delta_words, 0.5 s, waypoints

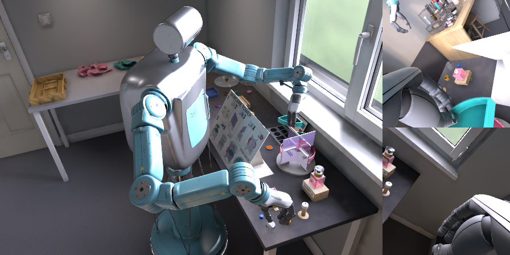R 186 781 592, 0 100 0, 100 0 6, 15, tips 15 32 125, 21 62 125, 4 62 125. L 384 845 1151, 1 100 0, 36 -1 93, 0, tips 16 -40 124, 21 -53 125, 5 -53 125. Base. Camera 1844, -5 58 81, 100 8 0

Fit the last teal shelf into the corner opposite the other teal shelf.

R right 0 tipaway 0 open 1t500501500i500500500m500499500 L right 0 tipaway 0t501489496i499506498m500506497 B500499439
